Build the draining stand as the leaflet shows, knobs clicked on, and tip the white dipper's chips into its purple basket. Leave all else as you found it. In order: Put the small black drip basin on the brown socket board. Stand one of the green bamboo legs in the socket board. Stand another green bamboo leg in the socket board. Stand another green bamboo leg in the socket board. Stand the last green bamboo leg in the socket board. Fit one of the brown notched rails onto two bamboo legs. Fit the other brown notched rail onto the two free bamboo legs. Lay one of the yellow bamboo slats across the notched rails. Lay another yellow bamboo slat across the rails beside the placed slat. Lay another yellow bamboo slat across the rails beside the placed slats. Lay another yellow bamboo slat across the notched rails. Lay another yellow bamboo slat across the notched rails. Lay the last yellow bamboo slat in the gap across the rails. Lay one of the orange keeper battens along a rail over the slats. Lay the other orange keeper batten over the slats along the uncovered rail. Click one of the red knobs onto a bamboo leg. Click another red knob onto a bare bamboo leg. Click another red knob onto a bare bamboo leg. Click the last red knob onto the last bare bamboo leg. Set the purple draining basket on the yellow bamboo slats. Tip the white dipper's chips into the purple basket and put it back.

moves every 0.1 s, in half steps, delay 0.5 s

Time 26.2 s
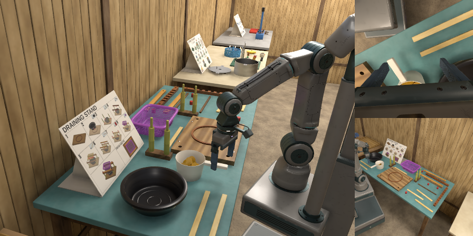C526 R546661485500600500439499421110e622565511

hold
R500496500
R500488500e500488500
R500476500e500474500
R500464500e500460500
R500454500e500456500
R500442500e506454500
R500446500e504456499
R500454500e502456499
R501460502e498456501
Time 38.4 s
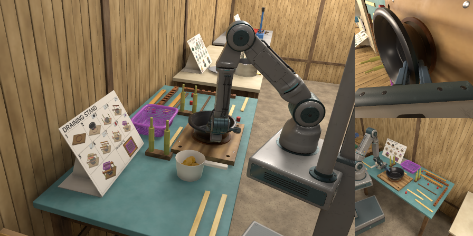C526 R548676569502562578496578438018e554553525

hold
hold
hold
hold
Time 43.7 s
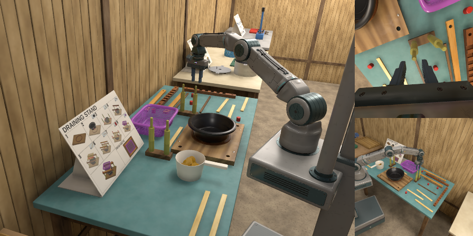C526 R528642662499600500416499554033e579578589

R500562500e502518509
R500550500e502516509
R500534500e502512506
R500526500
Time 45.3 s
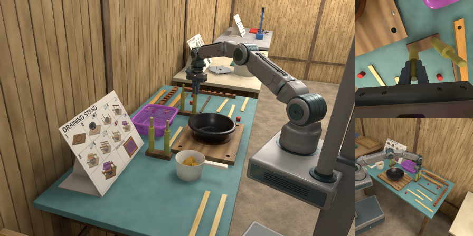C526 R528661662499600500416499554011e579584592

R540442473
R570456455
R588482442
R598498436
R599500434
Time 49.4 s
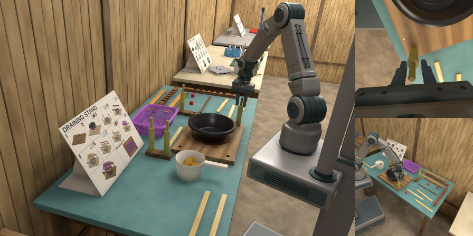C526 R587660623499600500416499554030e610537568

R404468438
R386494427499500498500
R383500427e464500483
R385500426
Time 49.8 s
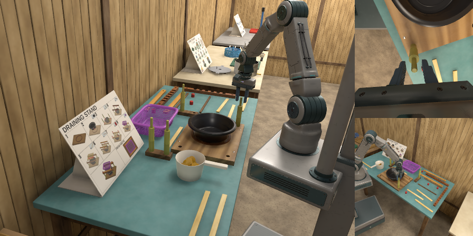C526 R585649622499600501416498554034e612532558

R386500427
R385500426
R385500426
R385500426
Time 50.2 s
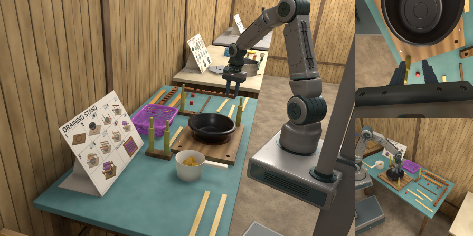C526 R565642609499600501416499554034e605530552

R386500427
R386500427
R386500427
R385500426e437532491
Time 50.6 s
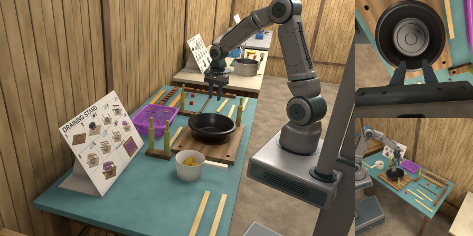C526 R542642594500600500416499554034e596532549

R385500426
R386500427
R386500427
R389500430
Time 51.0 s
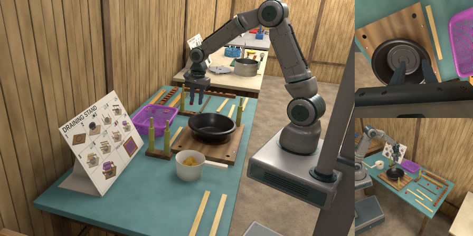C526 R518642578500600500416500554034e583536546

R398500435
R421500449
R447500467
R474500485
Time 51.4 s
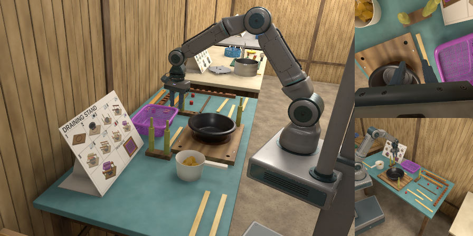C526 R495642563500600500416500554034e569544543

hold
R502500499
hold
hold
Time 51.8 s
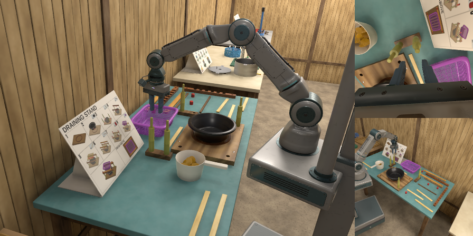C526 R476642551500600500416500554034e557553539

hold
R500516500
R501534502
R501556502
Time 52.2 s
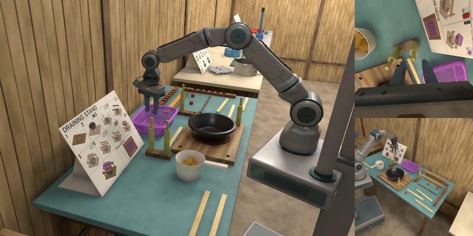C526 R474642550499600500416500554034e557554539

R500564500e485522513
R500562500
R500550500
R501536502
R500524500
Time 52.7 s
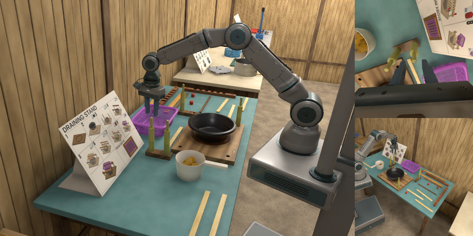C526 R474647550499600500416500554034e555556539

R500512503
R500504500
hold
hold
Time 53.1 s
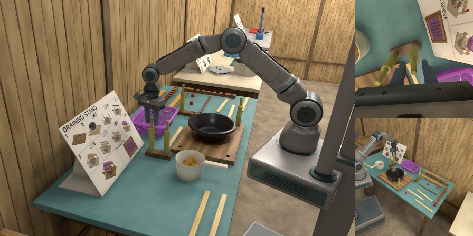C526 R474658550499600499416500554034e552560541

R501500502500500500466
hold
hold
hold
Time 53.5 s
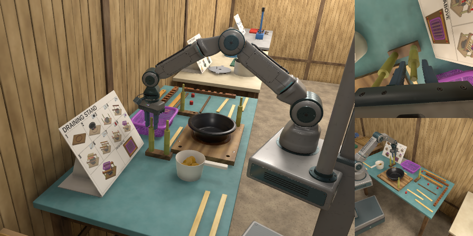C526 R474661550499600499416500554034e552561541

R500500500
R500488500
R500468500
R504438502
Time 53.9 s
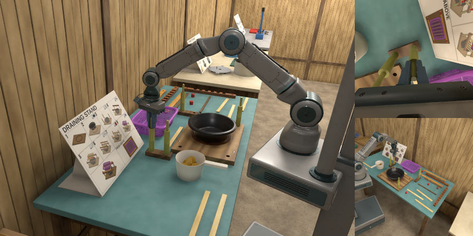C526 R474660550499600499416500554011e552560541

R511416504
R522402507
R532396509
R539394511
R543396513
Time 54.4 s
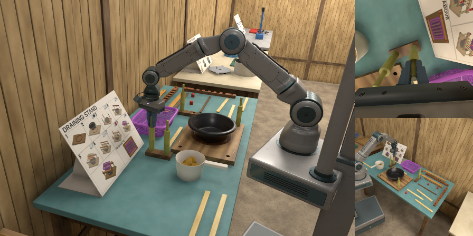C526 R474656550499600500416500554011e554558540

R547402515
R554420519
R560480520
R560548520e535480512
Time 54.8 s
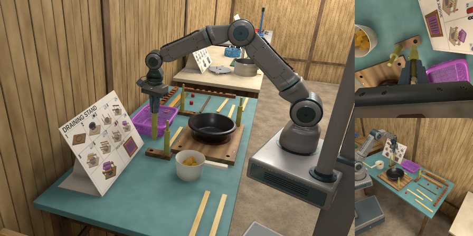C526 R479637551499600500416499554011e563547539

R555590518
R551600516
R549598516
R547592515
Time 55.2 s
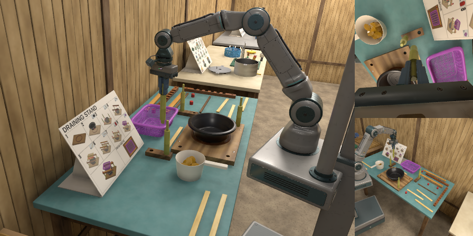C526 R489619555499600500416499554011e575538537

R537574512
R526550509
R512524505
R504508502
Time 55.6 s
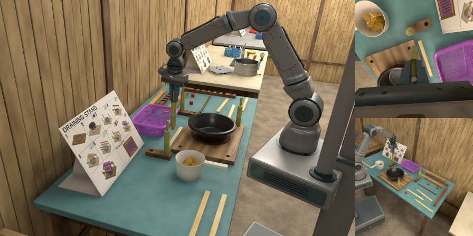C526 R501636558499600500416500554011e577537540

hold
hold
R499512498
R499524498
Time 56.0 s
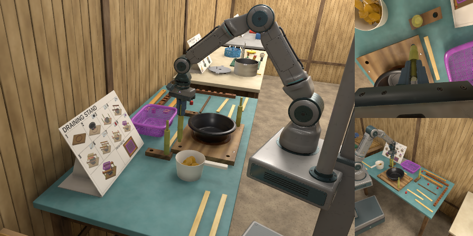C526 R507650560499600500416499554011e576539542

R499528498
R500522500
R500520500
R500522500
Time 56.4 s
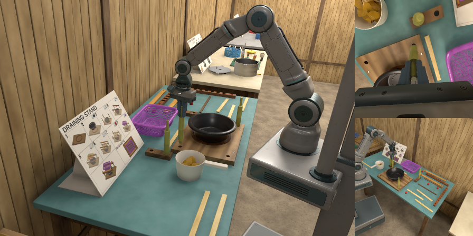C526 R507651560499600500416499554011e576539543

R500524500
R501522502
R501514502
hold
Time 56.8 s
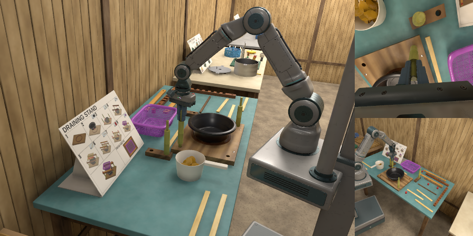C526 R507656560499600500416499554011e573541543

hold
R500502500500500500519
hold
R500502500
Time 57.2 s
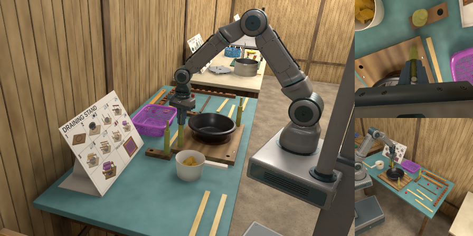C526 R507660560499600500416500554011e571543544

hold
hold
hold
R500480500500500500504
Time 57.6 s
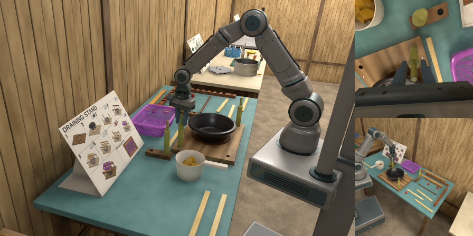C526 R507660560499600500416500554030e571543544

R500460500
R497434497
R492422491
R474428473e518484484
R455450452
R442476439
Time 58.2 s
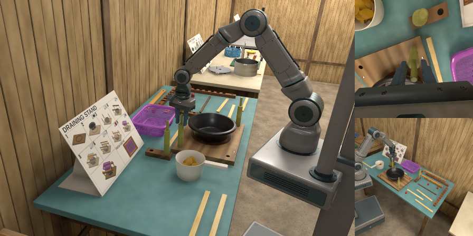C526 R507658560499600500416500554034e573541543

R439492436
R452498449
R468500467
R484500485498500501500
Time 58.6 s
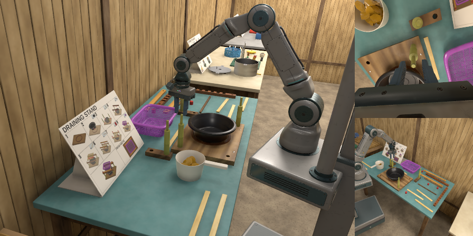C526 R504644557499600500416499554034e576538540

hold
hold
hold
R503516500
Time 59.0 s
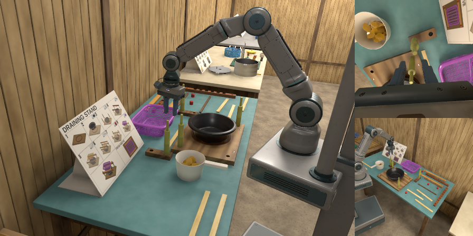C526 R493642545500600500416500554034e570541536

R503534500
R501556502
R500564500
R500562500
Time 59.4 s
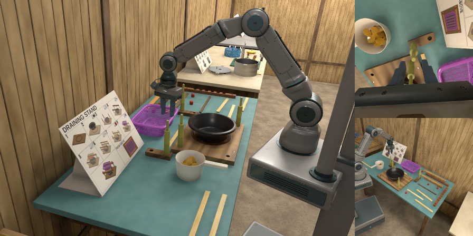C526 R492642544499600499416500554034e569541536

R500548500
R500536500
R500524500
R500514500
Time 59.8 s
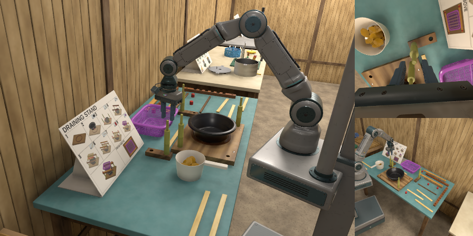C526 R492650544499600499416500554034e566545537

hold
hold
hold
R500498500500500500466
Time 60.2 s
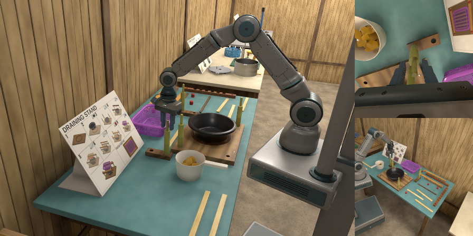C526 R492659544499600499416500554034e562548538

hold
hold
hold
R500492500
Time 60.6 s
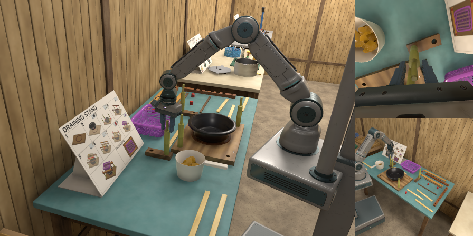C526 R492661544499600499416500554034e562548538

R500480500
R503460497
R508440491
R515428474500498500500
R526424454500496500500e547458478
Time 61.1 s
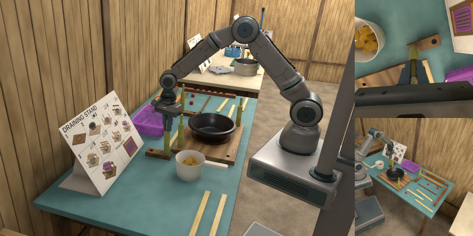C526 R492660544499600499416500554011e562548538

R535428440
R541434435500496500500
R543442428499494498500
R544450422500494497500
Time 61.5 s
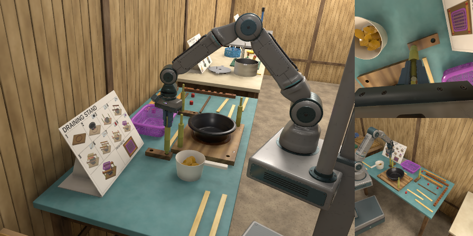C526 R493651543499600499416500554011e568543535

R545458421502494499500
R545464421500494500500
R541470432
R530478450499498498500
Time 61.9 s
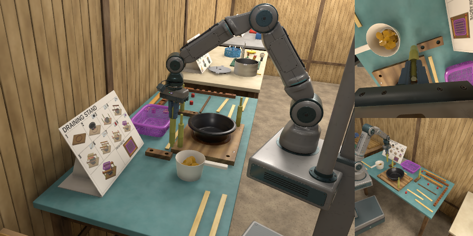C526 R500637531499600499414499551011e579534529

R518488471
R506494489500498500500
hold
hold
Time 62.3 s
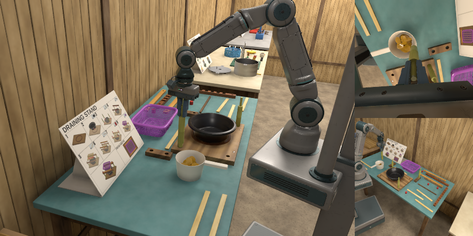C526 R510629514499600500412499547011e588528522

hold
B497500497
B490500487
B478501473
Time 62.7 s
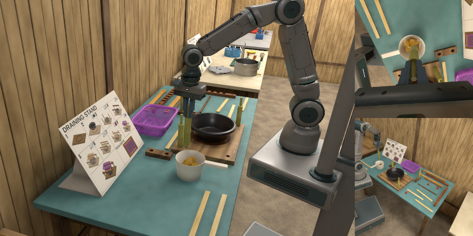C526 R513626509500600500411500546011e591527520

R503498500 B466501457
B455502445
R503498500 B447503435
R501500502 B441504426
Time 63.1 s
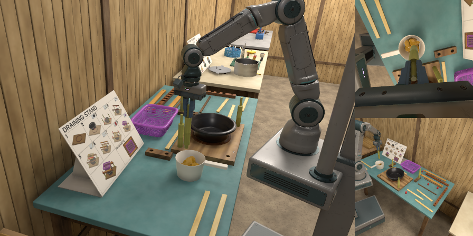C526 R513627509500600500411500546011e592527520

B437505422
R500500500500502500500 B436505421
B437505423
B440504428
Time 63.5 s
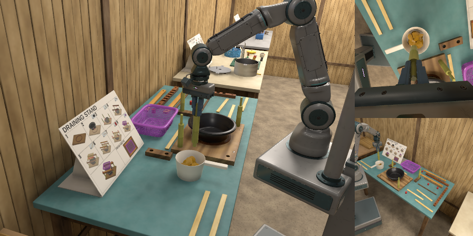C526 R526626515500600500418500557011e607527515

B445504435
B453503444
B463502455
B474501469
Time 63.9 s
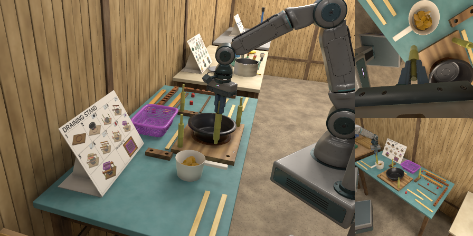C526 R549626522499600500433500574011e628527504

R497500500 B486501483
R497500500500498500500 B498501492
B510501488
R498502501 B522500474
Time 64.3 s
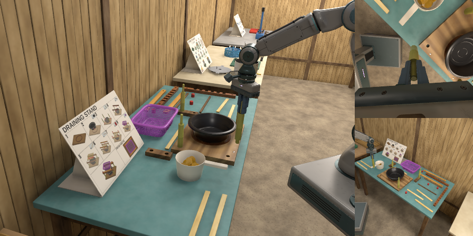C526 R570626523499600500448500585011e643527492

B533499456
R502500506 B543498442
B552497433
R503500503 B559496426
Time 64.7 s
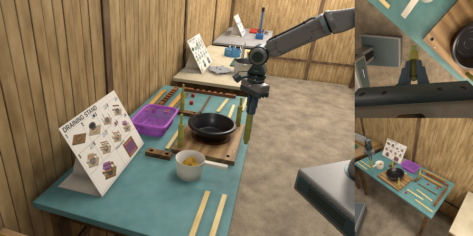C526 R574626523499600500451499587011e645527491

B564495419
B566495416
R501498502500502500500 B568494416
B567494418
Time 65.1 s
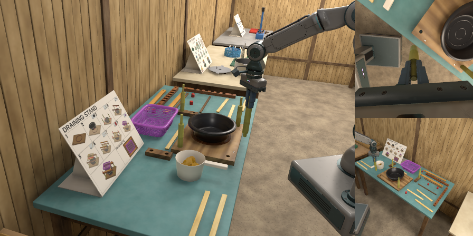C526 R579626548499600500461500592011e646527510

B564494422
R502500499 B559495430
B552496440
B543497451
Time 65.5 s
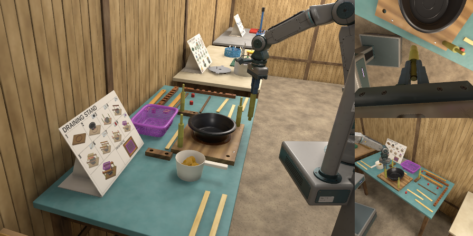C526 R596627593499600500482500598011e654527542

B533498463
R499498496 B522498476
B511499490
R496498495500498500500 B506499503
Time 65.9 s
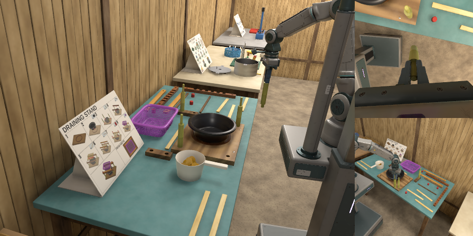C526 R623627632499600500505500600011e667527569

B511499516
B523499529
R501502504 B535500543
R500502503 B544501559
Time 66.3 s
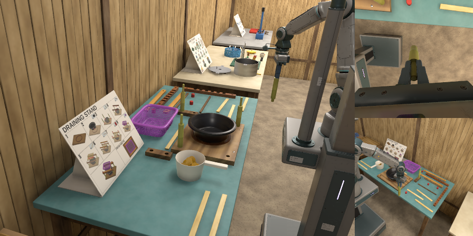C526 R638627649499600500515500599011e674527579

R497500500 B551503571
B558504579
R498500501 B563505584
B566505586
